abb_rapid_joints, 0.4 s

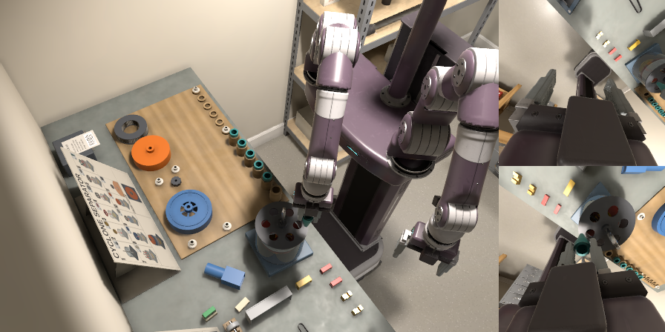R joints -49 37 15 86 0 42 0, 356 151 251, 0 0 -100, 75 -66 0, 31. L joints 52 1 22 122 0 35 -20, 233 412 320, 0 1 -100, 53 -85 0, 94. Torso joints 851. Base. Camera 806 540 1313, -31 -47 -82, -85 53 1
T_ROB_R: MoveAbsJ [-48.6,36.8,15.3,85.7,0.2,42.3,0.1], vmax, fine, tool0;
T_ROB_R: g_MoveTo 30.9;
T_ROB_L: MoveAbsJ [51.9,0.5,22.1,122.3,-0.1,34.5,-19.8], vmax, fine, tool0;
T_ROB_L: g_MoveTo 94.0;
Set_torso [851.2];
Set_base [0.0,0.0,0.0];

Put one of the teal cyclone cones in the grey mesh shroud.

T_ROB_R: MoveAbsJ [-44.4,43.8,14.2,78.7,-0.3,43.1,0.8], vmax, fine, tool0;
T_ROB_R: g_MoveTo 0.3;
T_ROB_L: MoveAbsJ [52.0,0.6,22.1,122.3,-0.1,34.6,-20.0], vmax, fine, tool0;
